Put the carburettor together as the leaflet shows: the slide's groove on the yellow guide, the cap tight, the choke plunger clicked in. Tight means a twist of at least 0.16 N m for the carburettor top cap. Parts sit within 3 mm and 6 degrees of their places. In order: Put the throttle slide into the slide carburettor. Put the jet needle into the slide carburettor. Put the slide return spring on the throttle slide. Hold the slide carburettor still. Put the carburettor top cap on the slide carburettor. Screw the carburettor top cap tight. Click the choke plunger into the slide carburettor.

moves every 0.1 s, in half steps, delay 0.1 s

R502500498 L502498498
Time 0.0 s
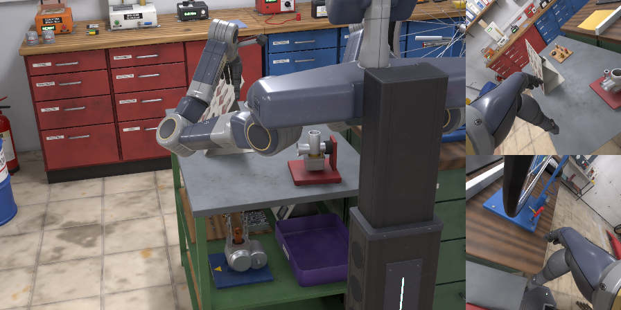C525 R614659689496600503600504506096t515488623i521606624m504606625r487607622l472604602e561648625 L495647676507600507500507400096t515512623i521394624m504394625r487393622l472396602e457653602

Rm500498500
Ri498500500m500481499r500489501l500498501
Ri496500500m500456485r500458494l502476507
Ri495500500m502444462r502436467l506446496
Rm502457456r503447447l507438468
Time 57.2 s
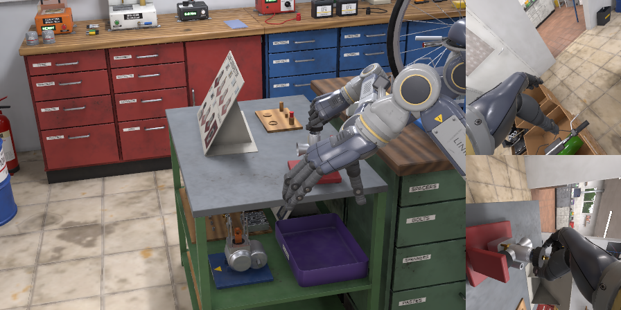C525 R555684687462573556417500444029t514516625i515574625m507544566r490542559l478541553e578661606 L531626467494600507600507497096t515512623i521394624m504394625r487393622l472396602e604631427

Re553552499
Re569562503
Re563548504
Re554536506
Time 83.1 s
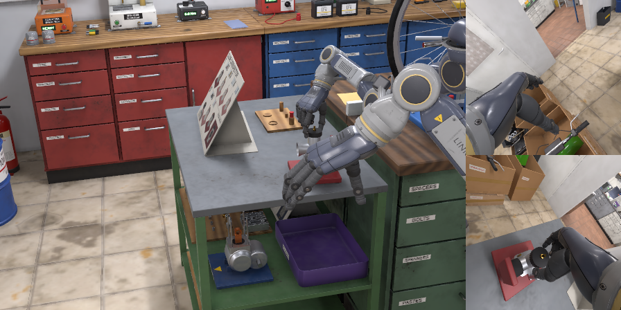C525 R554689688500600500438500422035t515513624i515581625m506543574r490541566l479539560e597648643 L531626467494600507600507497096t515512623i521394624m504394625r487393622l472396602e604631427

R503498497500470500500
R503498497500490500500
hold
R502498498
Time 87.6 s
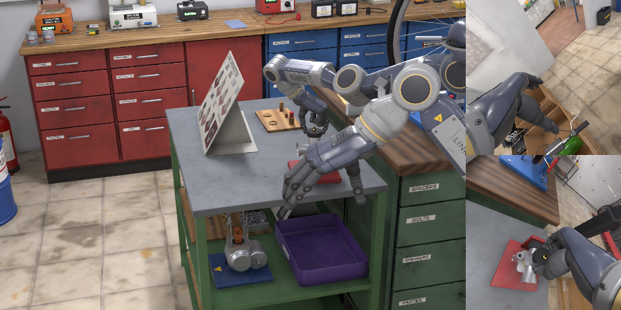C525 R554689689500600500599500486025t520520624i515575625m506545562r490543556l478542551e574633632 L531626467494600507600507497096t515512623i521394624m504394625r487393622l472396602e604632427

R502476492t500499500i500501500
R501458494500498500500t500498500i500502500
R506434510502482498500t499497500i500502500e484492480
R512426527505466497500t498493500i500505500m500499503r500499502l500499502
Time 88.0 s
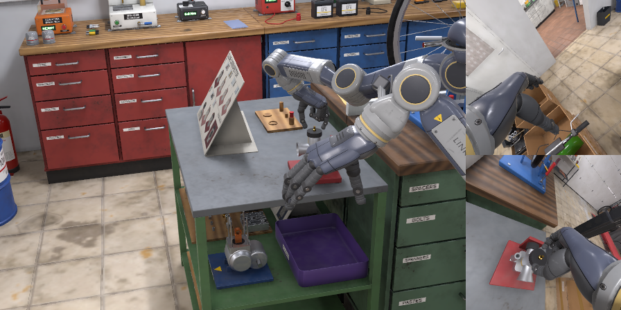C525 R554681690501600500600499492028t520518624i515577625m506545562r490543556l478542551e572633629 L531626466494600507600507498096t515512623i521394624m504394625r487393622l472396602e604632427

R515446542505450495500t497494500m500498507r500497503l500499503
R517474553506440491500t497496500m500499508r500498506l501498505
R518490557506436489500t497499500m500499507r500499504l501499503
R517492555505436489500m500500505r500500503
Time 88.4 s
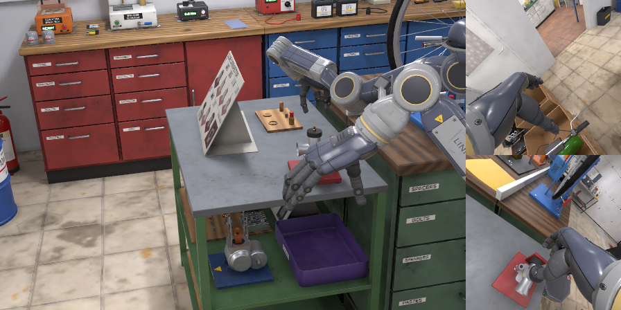C525 R558673701505600505594494533035t516512624i515581625m506544570r490540561l478540556e572639625 L531626467494600507600507497096t515512623i521394624m504394625r487393622l472396602e604631427

R517492555505436489500m500500504r500500502l500500502
R519494555505436489500r500500502
R519494555503436488500r500500502
R519494555503436486500r500500502l500500502
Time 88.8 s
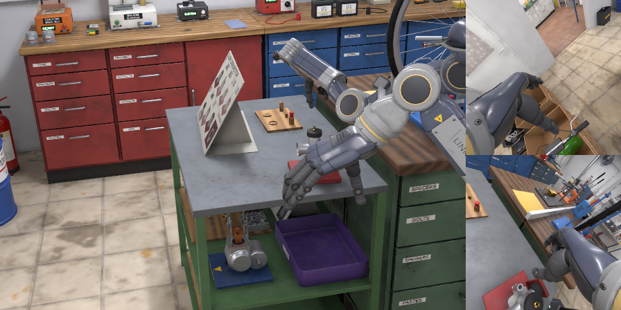C525 R562671714510599511566485573035t515513624i515581625m506544574r490540564l478540558e577648624 L531626467494600507600507497096t515512623i521394624m504394625r487393622l472396602e604631427

R516494557503436486500r500500502
R516494557501436486500r500500502e519518506
R518494557500436484500l501499501
R520494558500438484500
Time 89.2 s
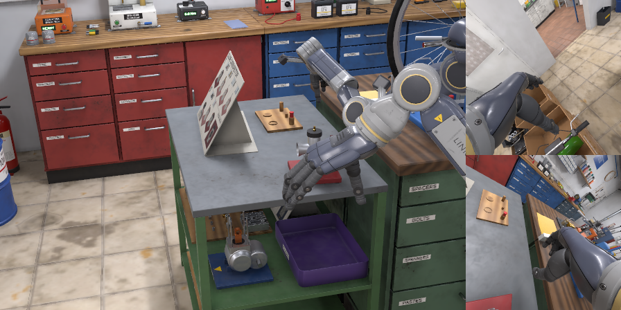C525 R565670727515597517522480596035t515513624i515581625m506544574r490540566l478540559e581653626 L531626467494600507600507497096t515512623i521394624m504394625r487393622l472396602e604631427

R521492564499446485500
R522492568498456489500
R517494555499474496500
R513496536
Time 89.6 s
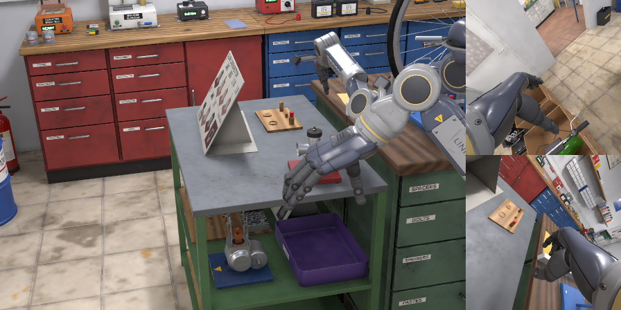C525 R569668741518596521489481598035t515513624i515581625m506544574r490540566l479539560e586649634 L531626467494600507600507497096t515512623i521394624m504394625r487393622l472396602e604631427

R507498516502498500500
hold
R500498498
hold
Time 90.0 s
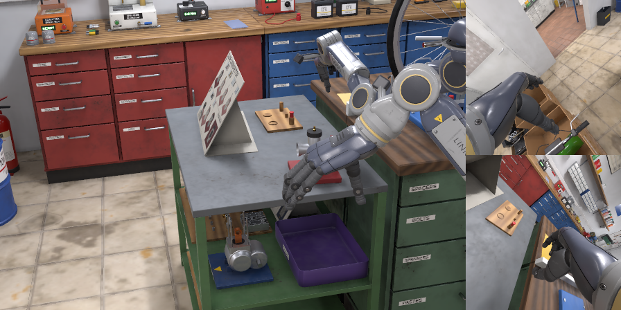C525 R570668743518596522488480597035t515513624i515581625m506544574r490540566l479539560e587648636 L531626467494600507600507497096t515512623i521394624m504394625r487393622l472396602e604631427

hold
B503499499
B509498496
B515496493
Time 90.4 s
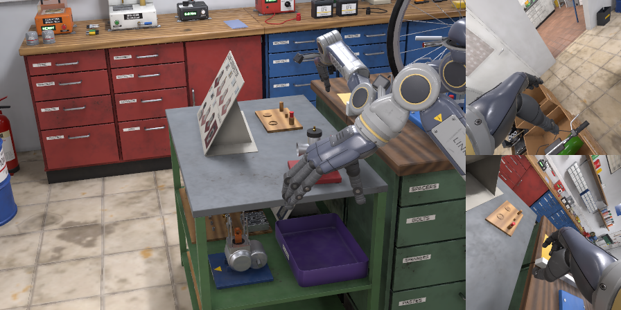C525 R570668744518596522488480597035t515513624i515581625m506544574r490540566l479539560e586648636 L530625467493600507600507497096t515512623i521394624m504394625r487393622l472396602e601631427

B521494491
B527493489
B533492486
B537490484
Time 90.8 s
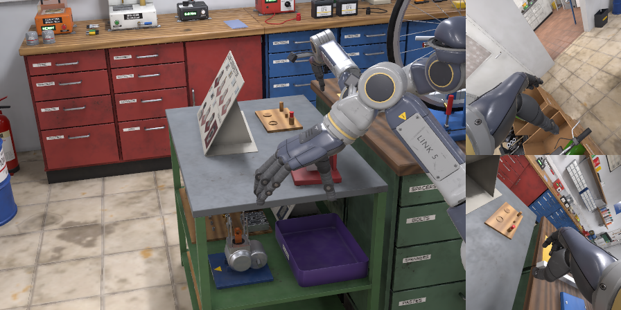C525 R564668748519596521492480598035t515513624i515581625m506544574r490540566l479539560e577648640 L515626473494600507600507493096t515512623i521394624m504394625r487393622l472396602e586631431

B542488482
B546487480
B549487478
B552486477
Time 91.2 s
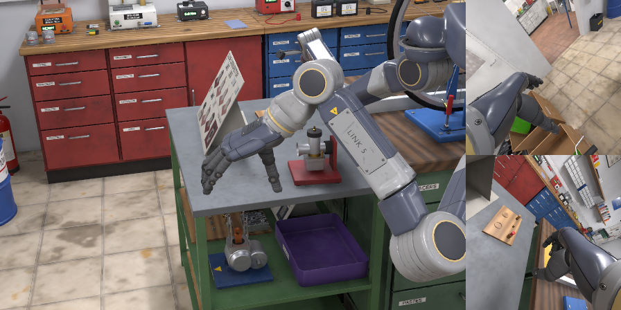C525 R557668756520596520498480598035t515513624i515581625m506544574r490540566l479539560e563648647 L490626485494600508599507487096t515512623i521394624m504394625r487393622l472396602e559631438

B555485476
B556484476
B557484475
B558484474
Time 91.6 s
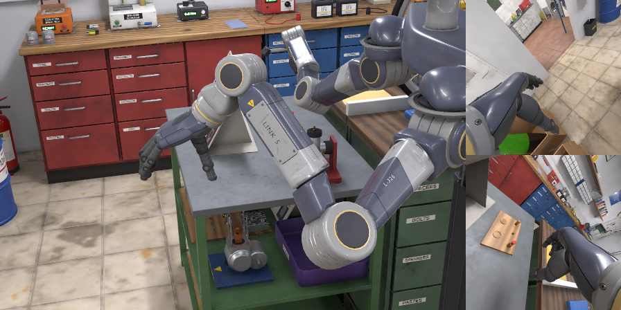C525 R547668766522596518505480598035t515513624i515581625m506544574r490540566l479539560e546648657 L461626500495600508598506480096t515512623i521394624m504394625r487393622l472396602e526631449

B558484475
B557484476
B555485476
B553485476
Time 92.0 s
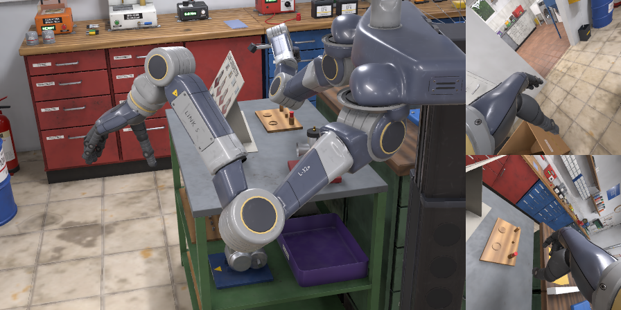C525 R539668777523596517513480597035t515513624i515581625m506544574r490540566l479539560e529648669 L432626519496600508596506472096t515512623i521394624m504394625r487393622l472396602e493631462

B550486478
B547487480
B543488481
B538490483
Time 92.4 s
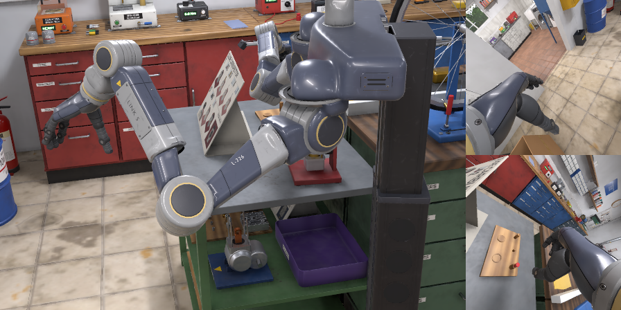C525 R533669787524596515519480596035t515513624i515581625m506544574r490540566l479539560e516648679 L410626536496600509594506466096t515512623i521394624m504394625r487393622l472396602e467631476

B533491486
B528493488
B522494490
B516496493
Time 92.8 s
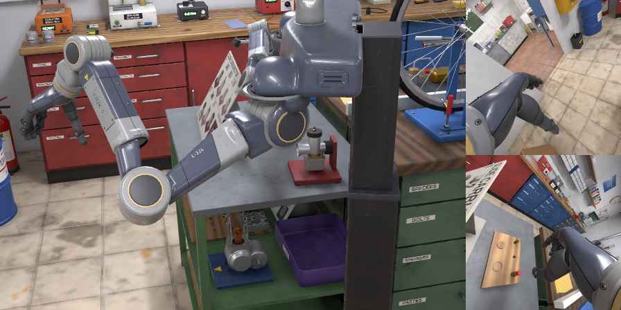C525 R530669793525596514523480595035t515513624i515581625m506544574r490540566l479539560e508648686 L397626547497600509593506463096t515512623i521394624m504394625r487393622l472396602e451631484

B511497496
hold
hold
hold
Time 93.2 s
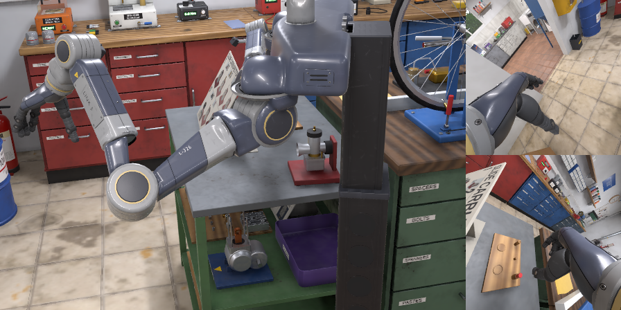C525 R529669794525596514523480595035t515513624i515581625m506544574r490540566l479539560e507648688 L394626550497600509592506462096t515512623i521394624m504394625r487393622l472396602e448631486

hold
hold
hold
R509512498500496500500t500505500i500495500
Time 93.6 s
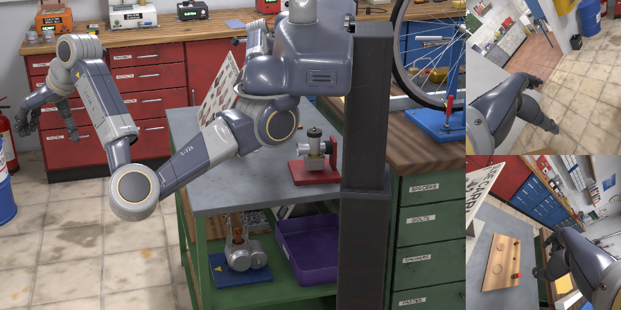C525 R529668794525596514523480595035t515513624i515581625m506544574r490540566l479539560e507648688 L394626550497600509592506462096t515512623i521394624m504394625r487393622l472396602e448631487

R520528494498490498500
R530544492495472493500i500495500
R535554491494456490500t500504500i500495500
R535558491494448489500t500504500i500495500
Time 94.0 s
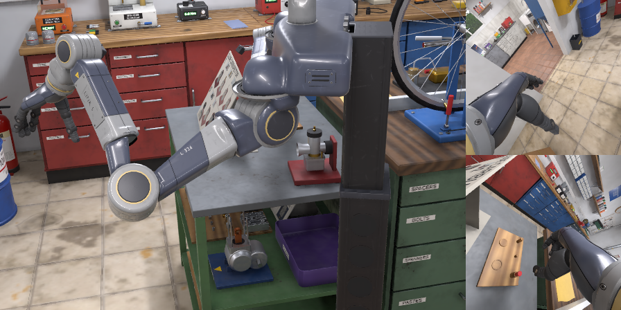C525 R534678793526595516503483598027t516517624i515575625m506544574r490540566l479539560e511653686 L394626549497600509592507462096t515512623i521394624m504394625r487393622l472396602e448631487

R530556492494446489500
R530556494493446486500t499500500i500499500
R528558494491446486500t500506499i501494499m500500499r500500499l500500499
R526558493491446484500t500502500i500499500m500500501r500501500l501500500
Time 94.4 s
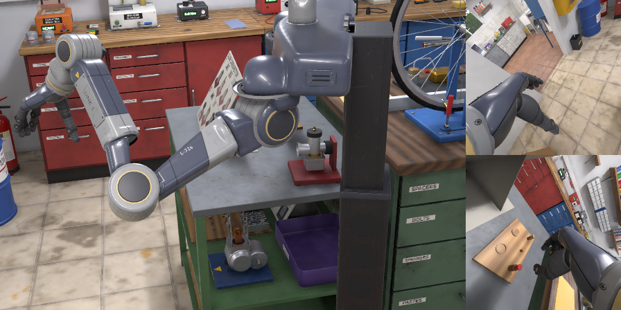C525 R540691792528594521462491592022t515521624i515571625m506544574r490540566l479539560e519657685 L394626550497600509592507462096t515512623i521394624m504394625r487393622l472396602e448631487

R522558493493450484500t500506499i500494499m500500499r500500499l500500499
R518556494494462489500t499499500i499502500m500500501r500500501l500500501
R511550496495478495500
R505532497498490498500t500498501
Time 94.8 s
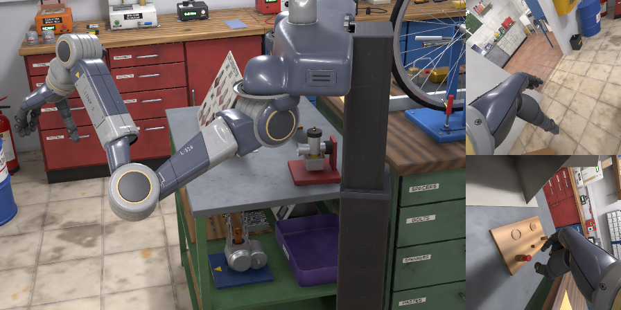C525 R544704792530592524437500577018t515523624i515570625m506543574r490540566l479539560e527655687 L394626550497600509592507462096t515512623i521394624m504394625r487393622l472396602e448631487

R503516497
Rr500500499
hold
R500498498
